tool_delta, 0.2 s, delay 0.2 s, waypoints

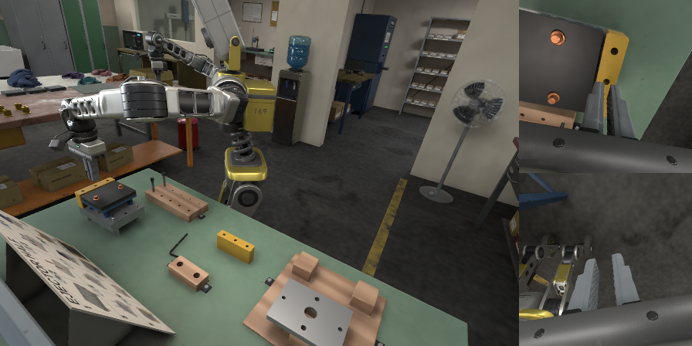R -459 299 1343, 0 100 0, -36 0 93, 17. L -474 447 731, 0 100 0, -87 0 50, 6. Base. Camera 590, 4 47 88, 100 -9 0

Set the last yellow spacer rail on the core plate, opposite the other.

R500500500500500500500 L500500500500500501502 B500500504
